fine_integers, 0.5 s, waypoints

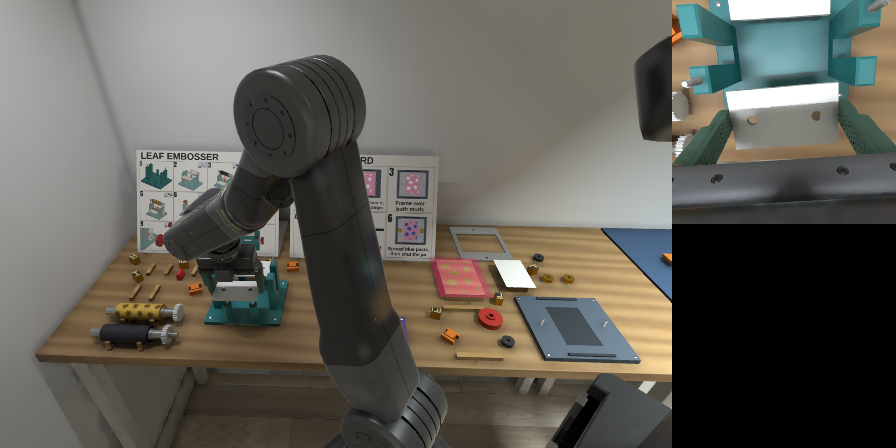R 506 20 113, 14 -12 -98, -65 -76 0, 99. Base. Camera -102 252 693, 63 -54 -56, -65 -76 0
50560,1987,11253,28729,-10681,2747,9890,0,0,0

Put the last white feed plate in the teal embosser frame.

50631,1758,8496,28505,-11167,2710,8991,-4,6,0
